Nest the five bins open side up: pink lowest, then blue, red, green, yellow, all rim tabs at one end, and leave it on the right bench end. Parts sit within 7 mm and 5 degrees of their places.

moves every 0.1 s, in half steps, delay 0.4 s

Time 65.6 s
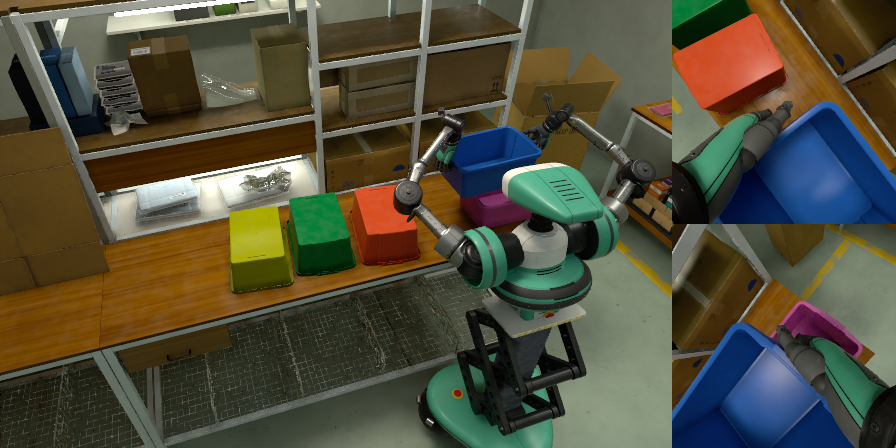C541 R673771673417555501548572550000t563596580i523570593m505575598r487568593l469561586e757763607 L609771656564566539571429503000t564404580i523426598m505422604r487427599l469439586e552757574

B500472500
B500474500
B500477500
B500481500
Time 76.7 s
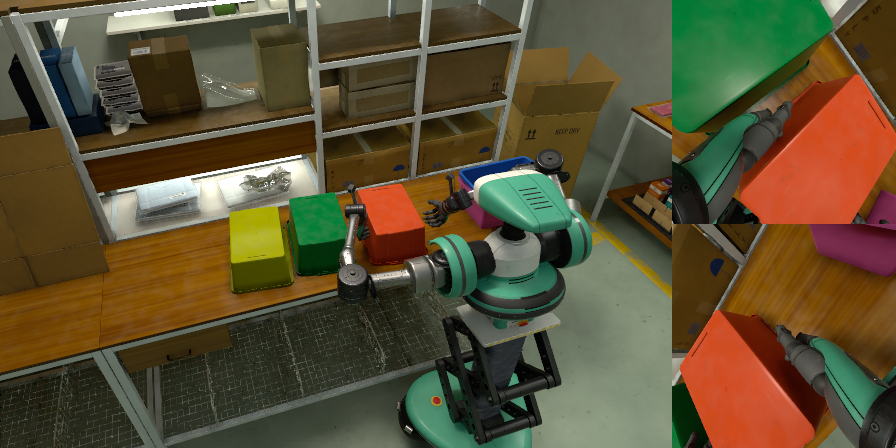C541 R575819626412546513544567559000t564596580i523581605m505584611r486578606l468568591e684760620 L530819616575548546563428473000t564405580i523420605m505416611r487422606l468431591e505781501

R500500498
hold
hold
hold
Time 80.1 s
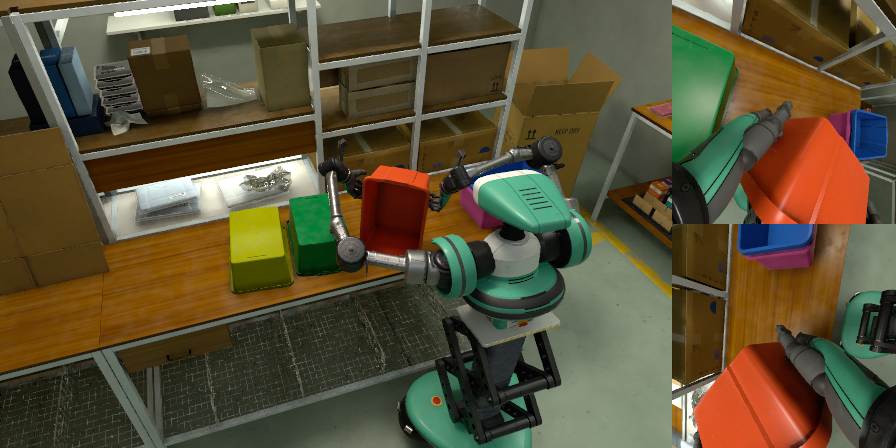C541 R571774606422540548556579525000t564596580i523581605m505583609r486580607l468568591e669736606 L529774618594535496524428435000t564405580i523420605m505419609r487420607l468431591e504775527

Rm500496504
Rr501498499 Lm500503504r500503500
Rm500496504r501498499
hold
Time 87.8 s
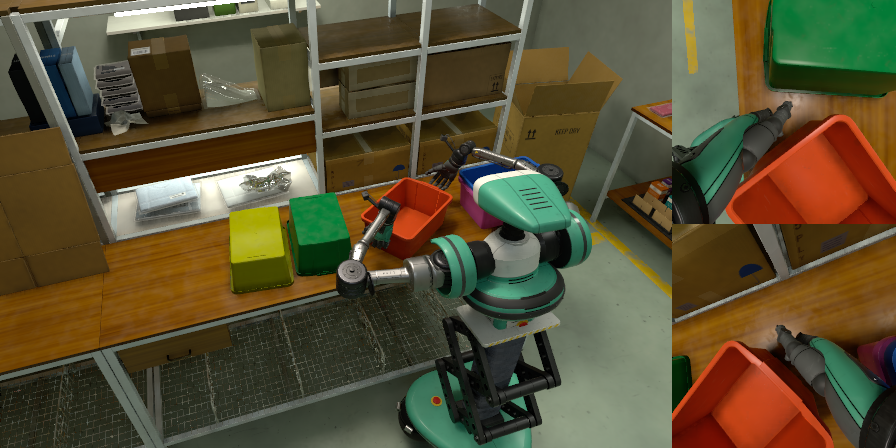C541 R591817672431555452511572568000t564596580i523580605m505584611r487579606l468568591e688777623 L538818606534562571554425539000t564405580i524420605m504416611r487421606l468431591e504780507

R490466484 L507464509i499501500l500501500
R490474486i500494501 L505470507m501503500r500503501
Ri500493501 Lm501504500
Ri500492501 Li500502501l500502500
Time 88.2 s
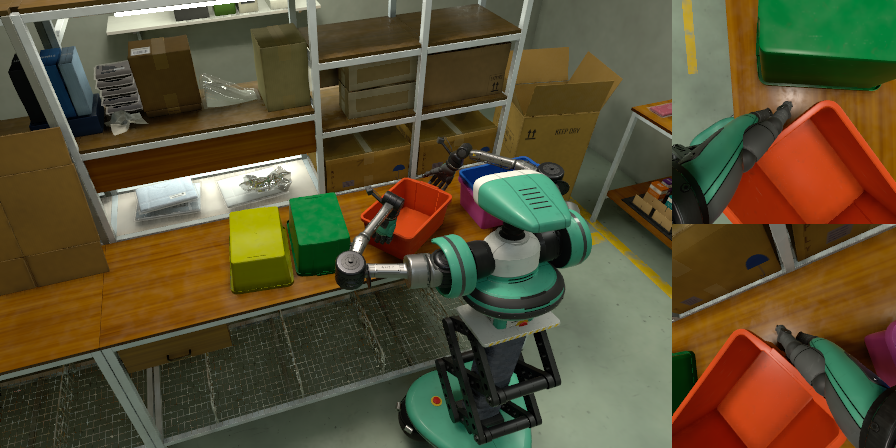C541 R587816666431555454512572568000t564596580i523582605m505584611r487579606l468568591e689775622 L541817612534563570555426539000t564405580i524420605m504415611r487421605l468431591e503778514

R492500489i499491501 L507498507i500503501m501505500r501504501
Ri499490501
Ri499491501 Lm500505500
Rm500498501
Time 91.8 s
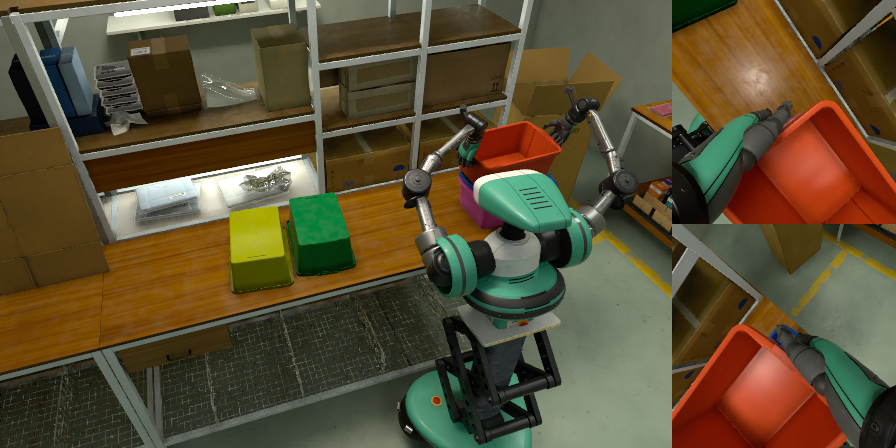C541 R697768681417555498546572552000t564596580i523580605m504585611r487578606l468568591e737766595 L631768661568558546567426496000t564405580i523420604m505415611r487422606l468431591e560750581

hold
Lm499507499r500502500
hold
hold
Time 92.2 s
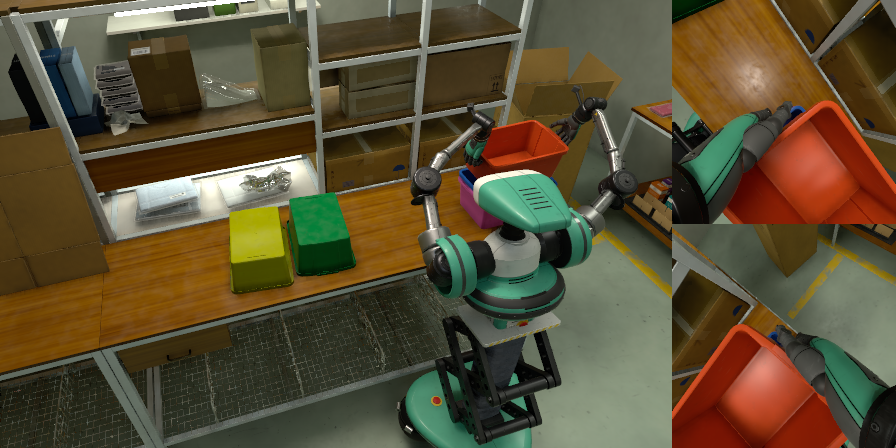C541 R704768683417556500548571551000t564596580i523580605m504585611r487578606l468568591e737765595 L638768663568557545566426494000t564405580i523419604m505415611r487422606l468431591e568749582

Rm500493501
Lm500506501r500501500
R490504499496498501500 L508506499497500495500
R490518499490498501500i500500501 L510520499493500495500e506500501
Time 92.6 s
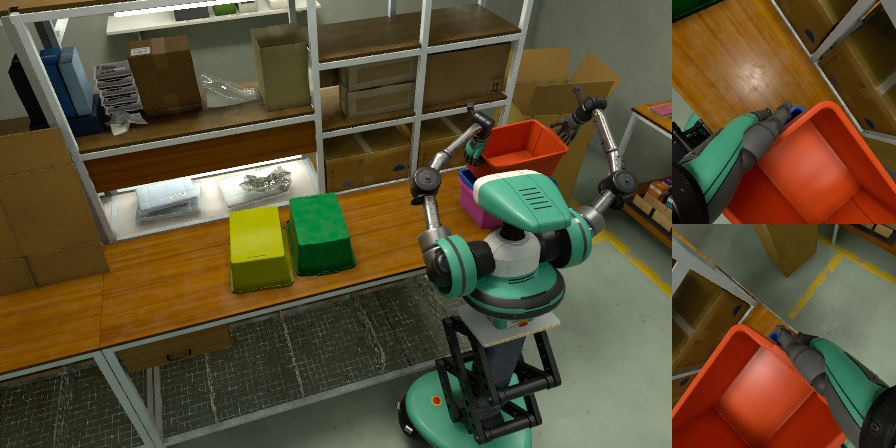C541 R704768683417556500548571551000t564596580i523580604m505585611r487578606l468568591e737766595 L638768663568557545566426494000t564405580i523419604m504416610r487422606l468431591e568749582

R490536499490498501500m500492500 L510536501491502495500e500504500
R490552499494498501500 L510550501495502495500m501506500e490512502
R492562497 L510560499
R492564497 L510564499
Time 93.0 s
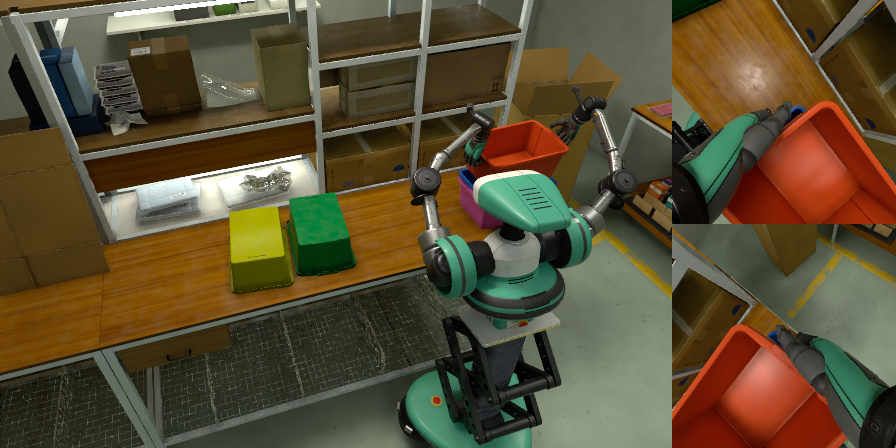C541 R704769683417556499548572550000t564596580i523580604m505585611r487578606l468568591e737765596 L638769663569557545566425495000t564405580i523419604m504416611r487422606l468431591e568749582

R492564497 L510564499e484534512
R492564497 L510564499e486536512
R492562497 L510562499m500506501
R492558497 L510558499
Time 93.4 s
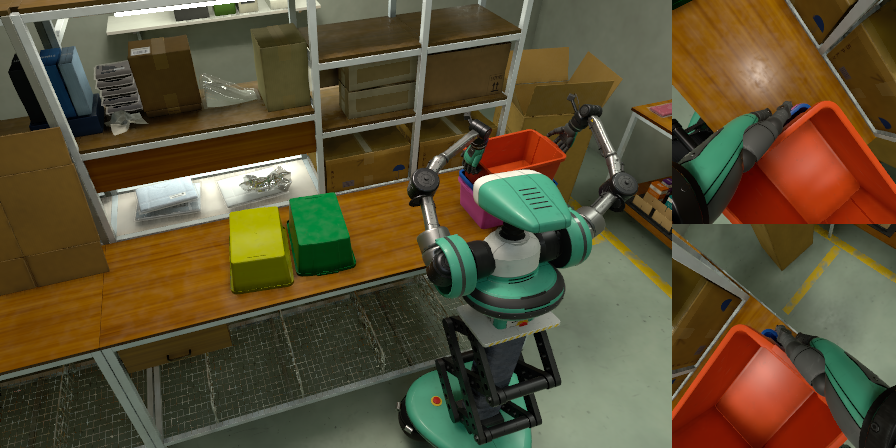C541 R704780683418557497549573547000t564596580i523580605m505585611r487578606l468568591e738768595 L639780663569558542565424498000t564405580i523419604m505416611r487422606l468431591e566751583

R490540497 L510542499
R490520497
Lr500501500
hold
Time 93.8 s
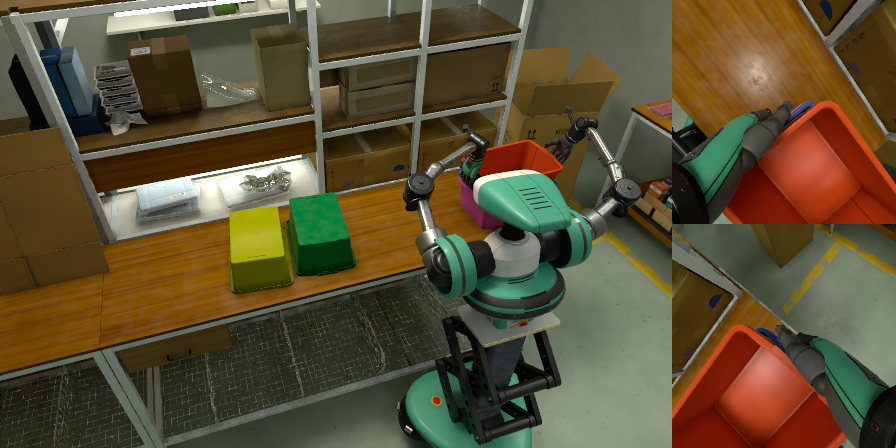C541 R705793683418557497549573547000t564596580i523580605m505584611r487578606l468568591e742773592 L639793663569558542565424498000t564405580i523419604m505416611r487422606l468431591e563757585

hold
R498500500 L500498498
R508500503m500493501 L491498495
R516498504 L483498491
R521498507 L477498491m501503499r500499500
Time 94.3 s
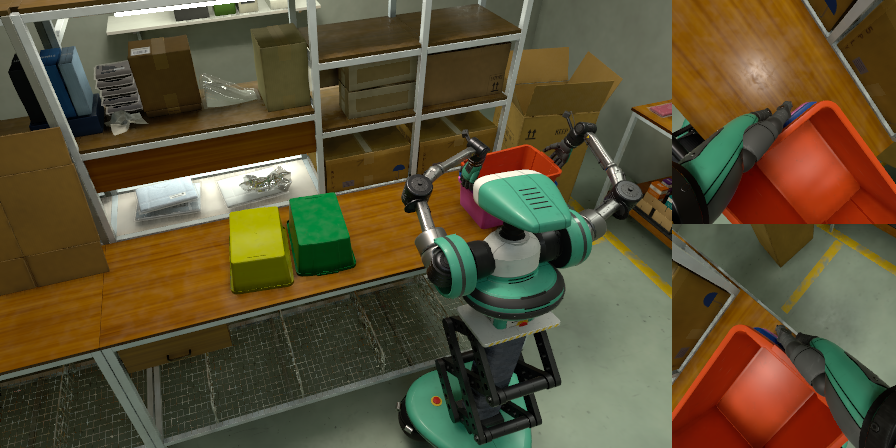C541 R705797683418557497549573547000t564596580i523580605m505584611r487578606l468568591e743775591 L639797663569558542565424498000t564405580i523419604m505415611r487422606l468431591e562759585

R533496511i500500499m500504500 L467496489i500501500m500497499
R537488512 L462488486m500496499
R531458509m500505499 L467458489m500496499
R516428502500500498500e479466519 L475430492m500497500
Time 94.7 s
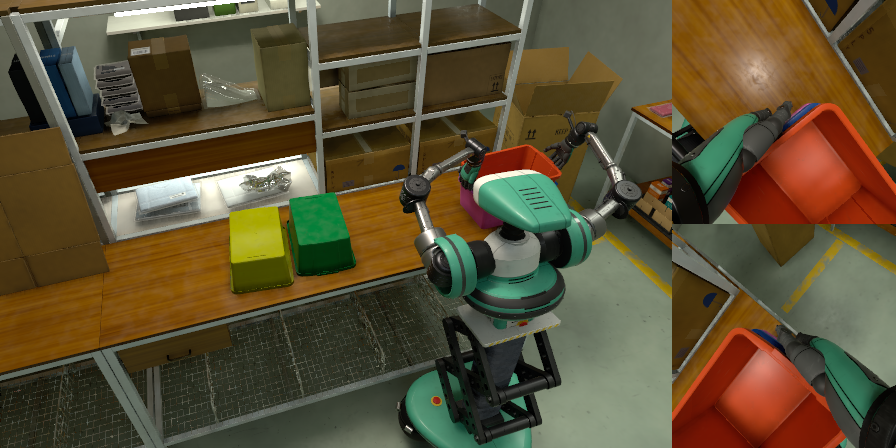C541 R706797684417556496548574548000t564596580i523581606m505578612r487578606l468568591e742774591 L638797662570558542564424498000t564405580i523419605m505421612r487423606l468431591e559759585

R483416491 L471416492
R450422480502502500500 L458424486
R418452468 L436452480500502500500
R401478461504502503500 L421480476
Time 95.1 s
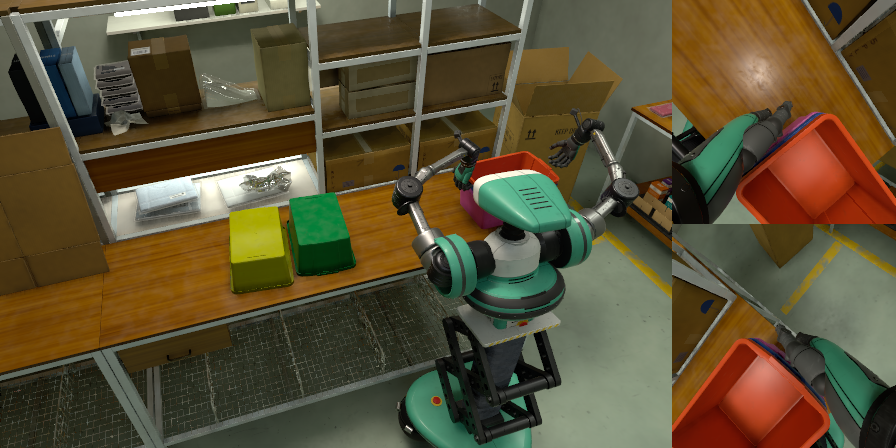C541 R713793686417556496547574547000t564596580i523581605m505582612r487578606l468568591e740773594 L631794660570557542564423498000t564405580i523420605m505418611r487422606l468431591e553758582

R391496459 L415496475500504500500
R389500459503500505500 L415500475
R389502457503500505500 L417500475502502500500
R389502457504502503500 L417500474502502500500
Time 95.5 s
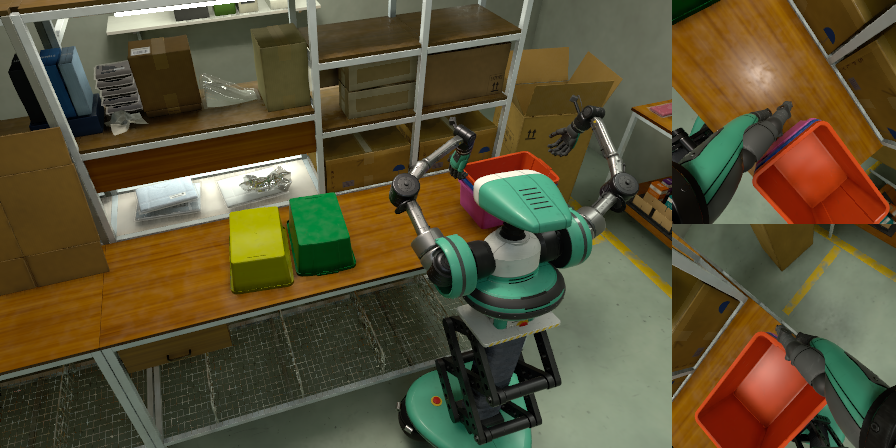C541 R705779683417556497548573548000t564596580i523581605m505584611r487578606l468568591e739768594 L623779658570557542564423497000t564405580i523420605m505416611r487422606l468431591e548753578

R389500457504502503500 L417500474e443506451
R389500459 L415500473500504500500e448510454
R391500459503500505500 L415500473e452514454
R391500459e481480519 L415502473e454520453
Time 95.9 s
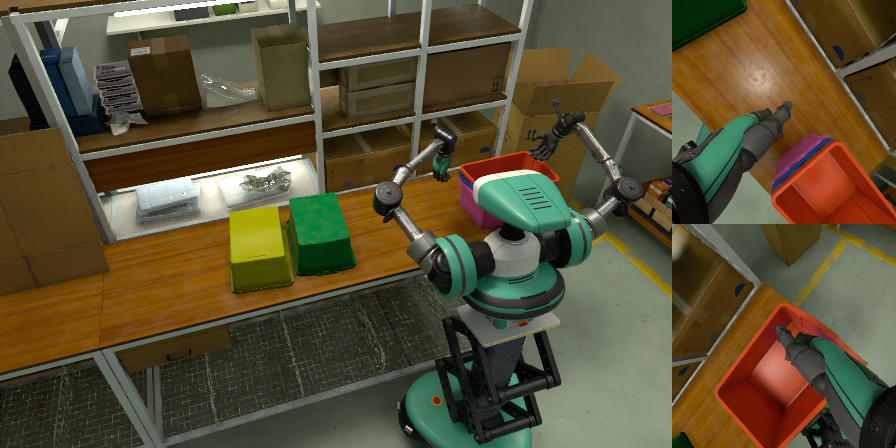C541 R682779675416555500548573549000t564596580i523581605m505584611r487578606l468568591e742771591 L605779653571557542564423496000t564405580i523420605m505416611r487422606l468431591e534756571

R391500458504502503500 L417502474500502502500e459516451
R391498459504502503500 L417498474500504500500e463516452
R391500459504502503500 L417498474500504500500e465518450
R389500459504500503500 L415500473e469516451
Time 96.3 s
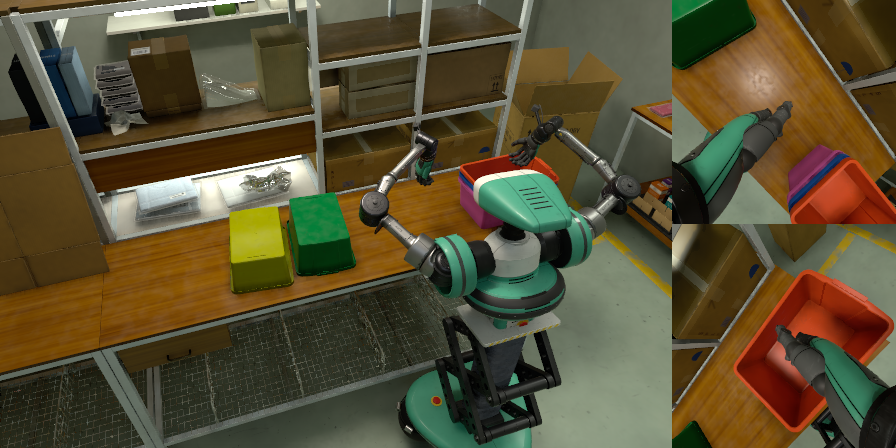C541 R660779666416554502547572551000t564596580i523581605m505584611r487578606l468568591e740769593 L588779647572556541564423494000t564405580i523420605m505416611r487422606l468431591e522758561

R389500459504502503500 L415500473500502500500e473512451
R391500459504502503500 L417498474
R391500459504502503500 L417500474502502500500
R391502459504500503500 L417502474502502502500
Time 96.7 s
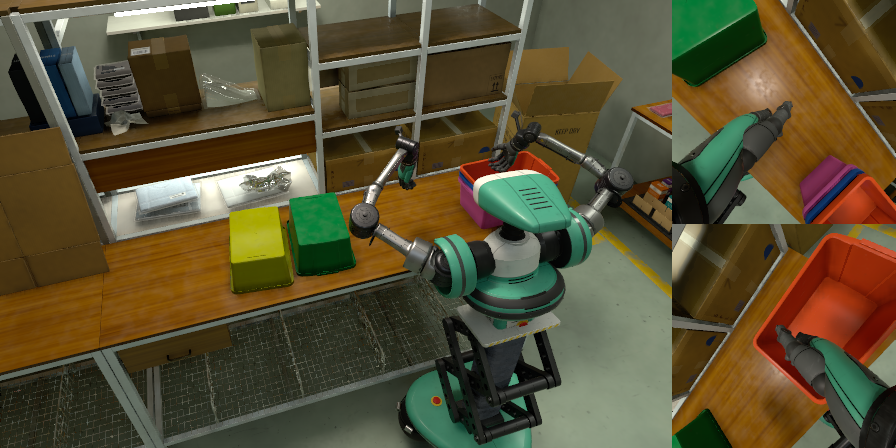C541 R637779658415552505547572552000t564596580i523581605m505584611r487578606l468568591e734764599 L571779642572556540564424492000t564405580i523420605m505416611r487422606l468431591e514762550

R391500459504502503500e421464531 L415500473
R391500459504502503500e413462526 L417500474500502500500
R391500459504502503500e408466523 L417500472500504500500
R391500459504500503500e402470518 L417500472
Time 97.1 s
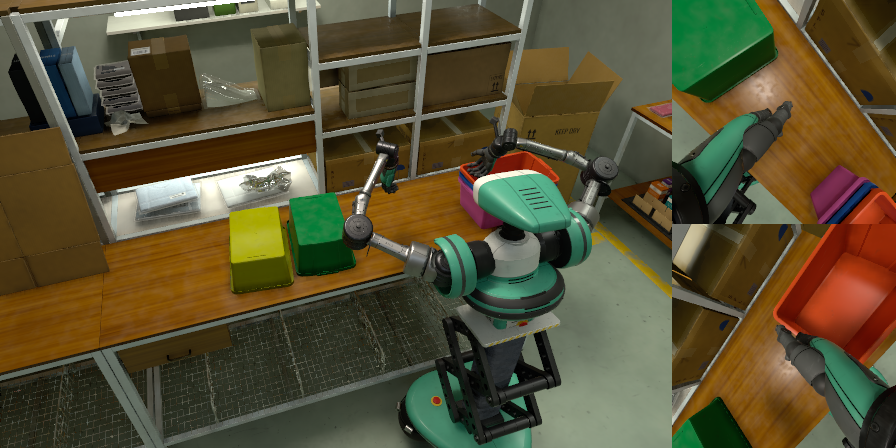C541 R617779651414551507547571553000t564596580i523581605m505584611r487578606l468568591e722758607 L556779637573556539564424491000t564405580i523420605m505416611r487422606l468431591e509765540

R391498459504502503500 L417498472502502500500
R390500461504502503500 L417500472502502500500
R390500461506502503500 L417500472
R390500461 L419500474500502500500
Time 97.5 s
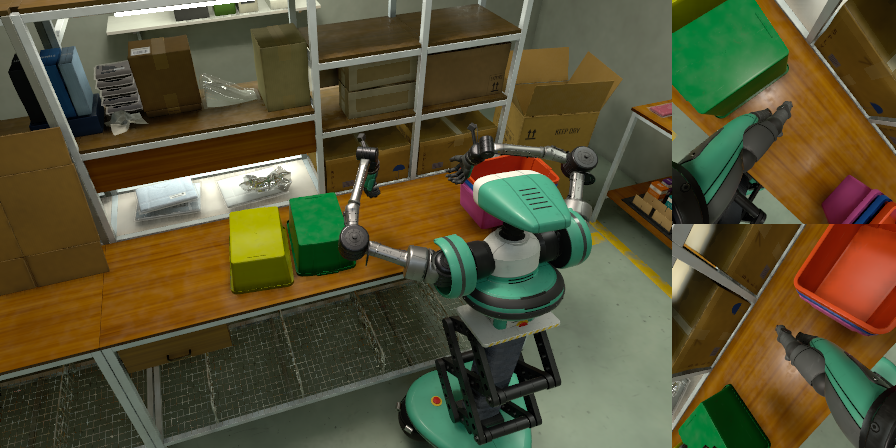C541 R592779642414550510547570554000t564596580i523581605m505584611r487578606l468568591e704751613 L536779631573557538564424489000t564405580i523420605m505416611r487422606l468431591e506768532

R391500459504502503500 L419500472500502500500
R392500462504502503500 L419500472
R402500465506502503500 L425500473502502500500
R418498470 L436498478
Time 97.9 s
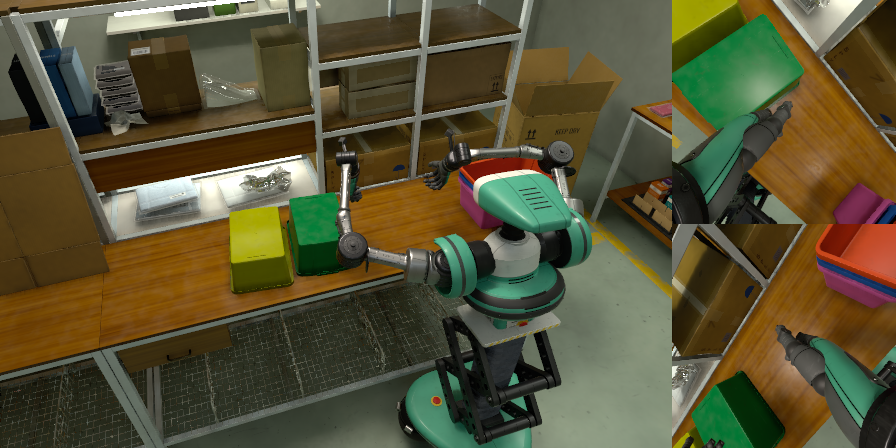C541 R569779634413548512546569556000t564596580i523581605m505584611r487578606l468568591e682746614 L519779625574556538564425487000t564405580i523420605m505416611r487422606l468431591e505770526

R450498482 L463498488500502500500
L488498496
hold
hold
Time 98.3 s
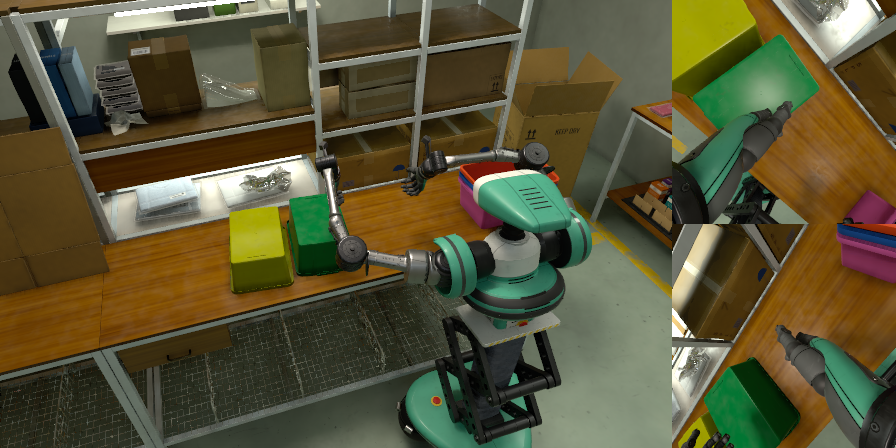C541 R548780626413547515546568557000t564596580i523581605m505584611r487578606l468568591e660746610 L503780619574556537564424486000t564405580i523420605m505416611r487422606l468431591e504771524

hold
hold
R498500498
L500500498
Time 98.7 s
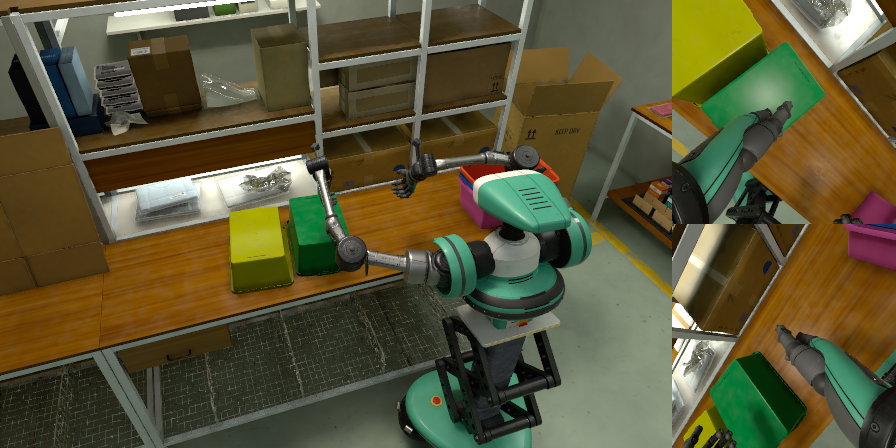C541 R541780624413547515546568558000t564596580i523581605m505584611r487578606l468568591e654746607 L497780618575556536564424485000t564405580i523420605m505416611r487422606l468431591e504771524

hold
hold
hold
B500503500
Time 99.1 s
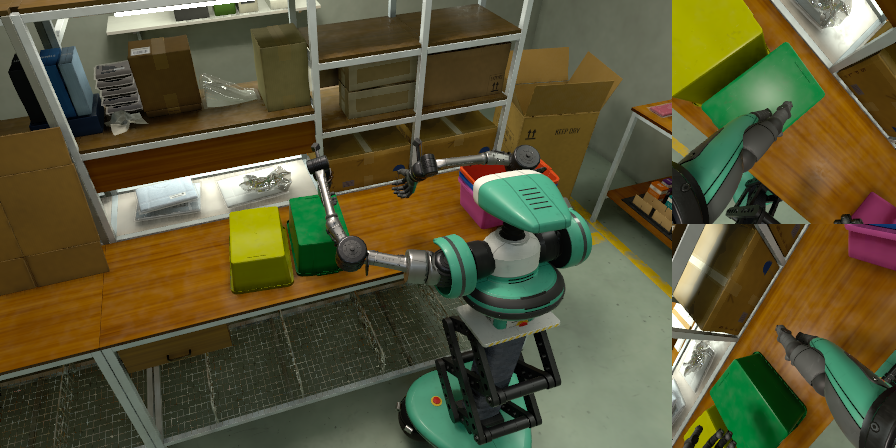C541 R541780624413546515546568558000t564596580i523581605m505584611r487578606l468568591e654746607 L498779618574556536564425485000t564405580i523420605m505416611r487422606l468431591e504771524

B500510500
L498500500 B500522500
B501533500
B501542500
B501548500
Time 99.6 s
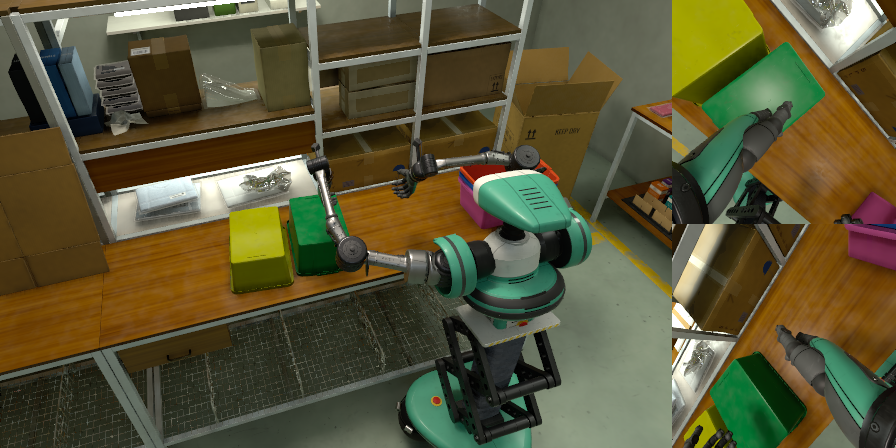C541 R541779624413546515546568558000t564596580i523581605m505584611r487578606l468568591e654746607 L498779617574556536564425486000t564405580i523420605m505416611r487422606l468431591e504771524

B501551500
B501551500
B501548500
B501543499
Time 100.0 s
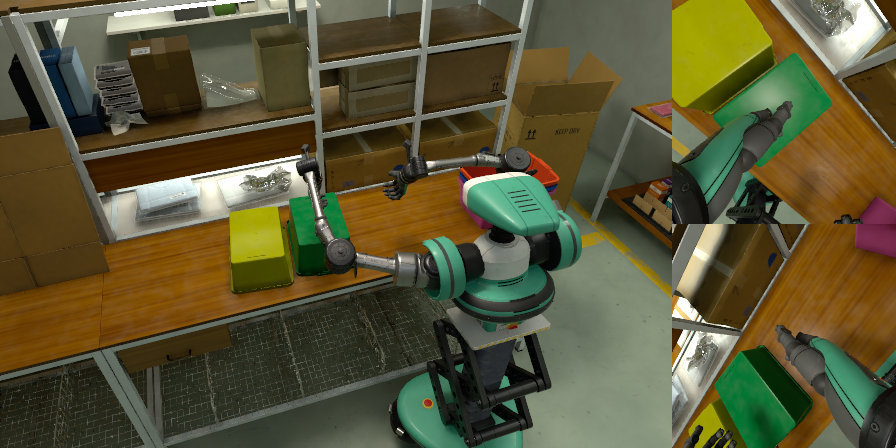C541 R530779621413546515546568558000t564596580i523581605m505584611r487578606l468568591e642746604 L486779614574556536564425486000t564405580i523420605m505416611r487422606l468431591e492771520

B500534500
B500524500
B500512500
hold
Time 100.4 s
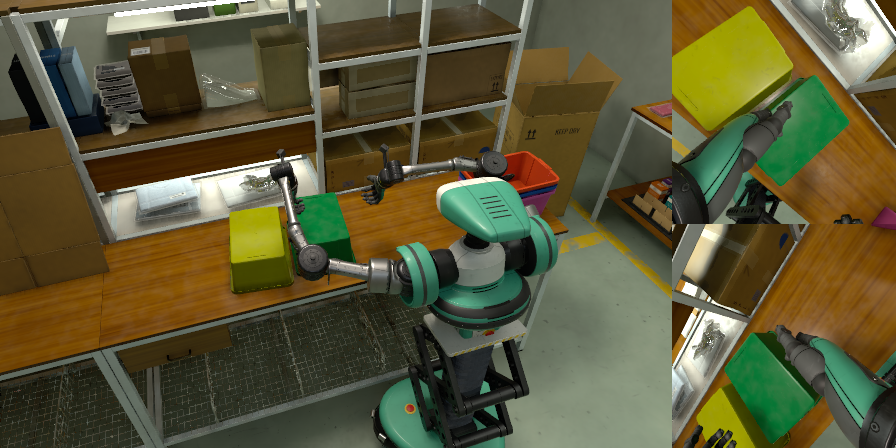C541 R512780616413546515546568558000t564596580i523581605m505584611r487578606l468568591e623746598 L468780609574556536564424485000t564405580i523420605m505416611r487422606l468431591e473771515

hold
hold
hold
hold
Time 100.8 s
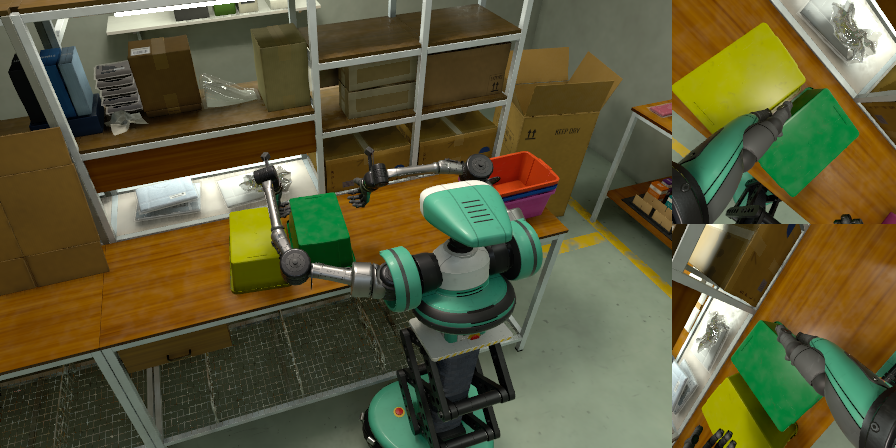C541 R499780612413547515546567558000t564596580i523581605m505584611r487578606l468568591e612746595 L455780605575556536564424485000t564405580i523420605m505416611r487422606l468431591e463771512

hold
hold
hold
hold
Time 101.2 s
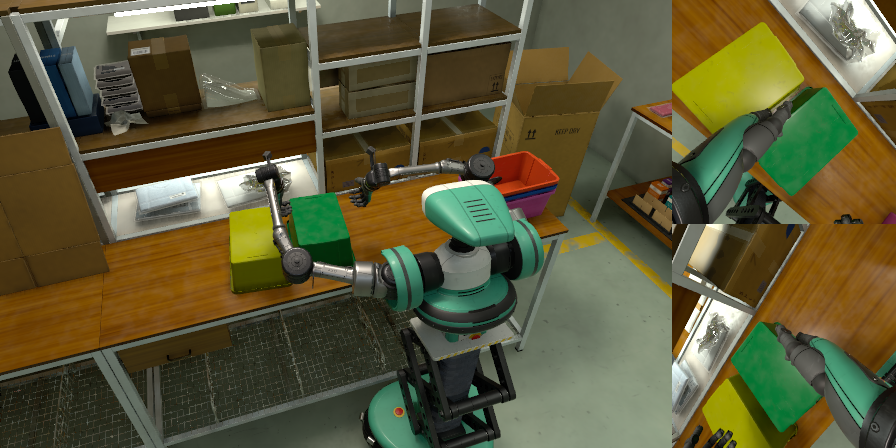C541 R500779612413546515546568558000t564596580i523581605m505584611r487578606l468568591e613746595 L456779606574556536564425485000t564405580i523420605m505416611r487422606l468431591e463771512

hold
R500522498 L500522498
R500546498 L500546498
R500572500 L500572500
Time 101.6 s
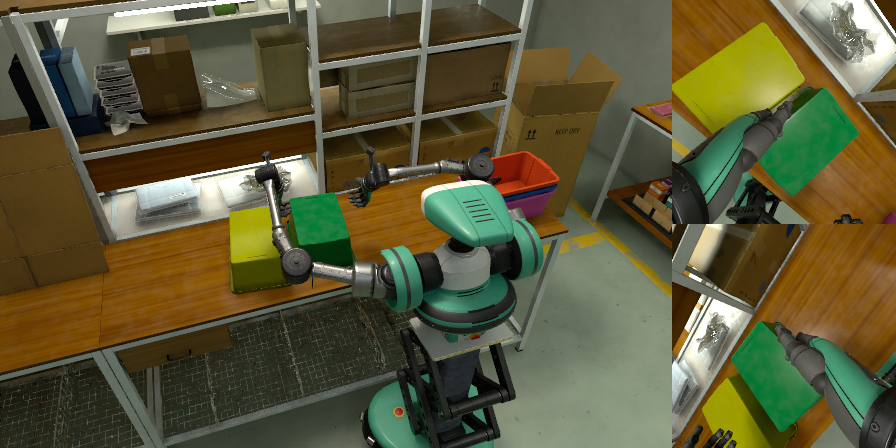C541 R500780612413546515546568558000t564596580i523581605m505584611r487578606l468568591e613746595 L456780606574556536564425485000t564405580i523420605m505416611r487422606l468431591e463771512

R500586500e499540520 L500584500
R502586500e496552524 L500586500500500502500
R504576501 L500578498499498504500
R504570501 L502570498499496506500
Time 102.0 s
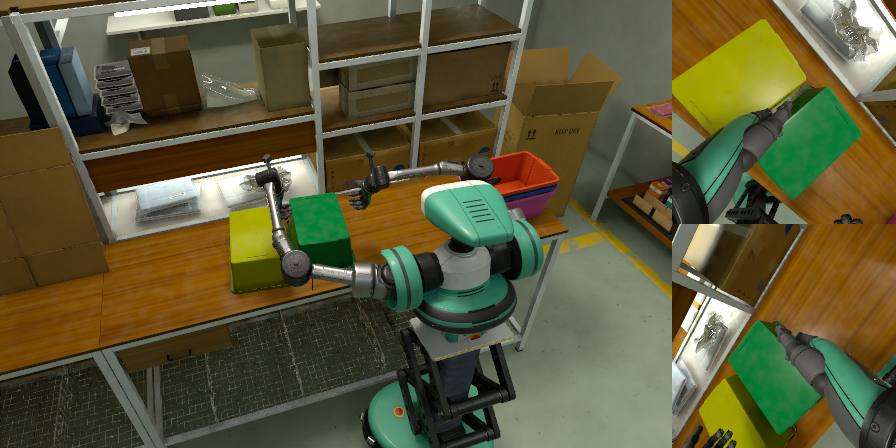C541 R500782612413546515546568558000t564596580i523581605m505584611r487578606l468568591e613747596 L456782605574556536564425485000t564405580i523420605m505416611r487422606l468431591e462773510

R508566501 L506566499499496506500
R525558508500494500500 L521558497503494505500
R542548518500490500500 L539562494506490499500
R548546527498486498500 L548576493507488491500
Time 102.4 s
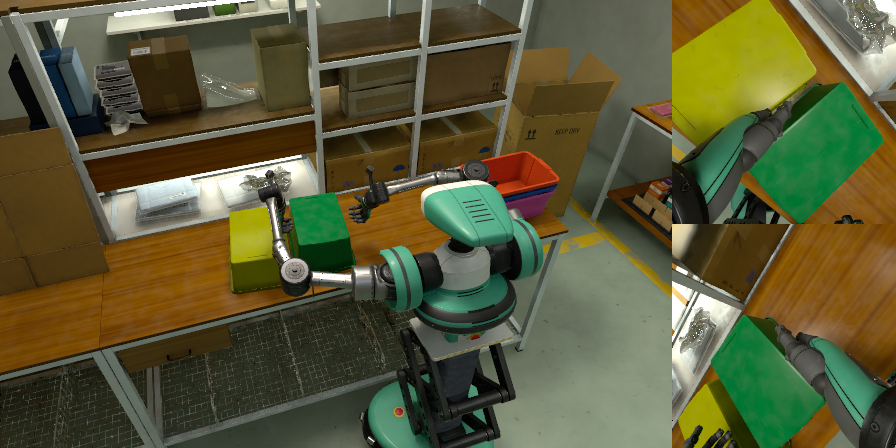C541 R500801612413546515546568558000t564596580i523581605m505584611r487578606l468568591e612756600 L456801606574557536565425486000t564405580i523420605m505416611r487422606l468431591e462777505

R545548527498486498500 L545562499514488488500
R541550520500488500500 L535550493511490492500
R537556512500492500500 L530552490507492495500
R529554508500494500500 L519554493502494498500
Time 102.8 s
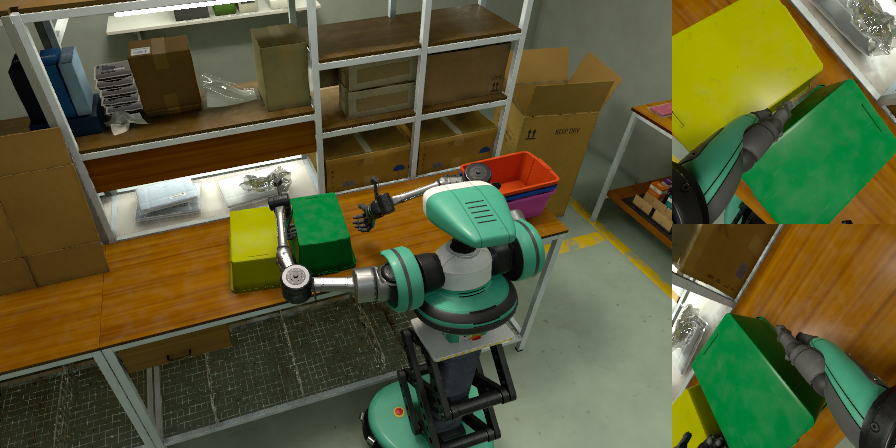C541 R505812613412546512543568560000t564596580i523581605m505584611r487578606l468568591e616761603 L461811605568561540571430487000t564405580i523420605m506417611r488422605l468431591e462779500

R521550509500496500500 L511550496500496500500
R511532508 L504530499
R504512503500498500500 L502512500500498500500
hold
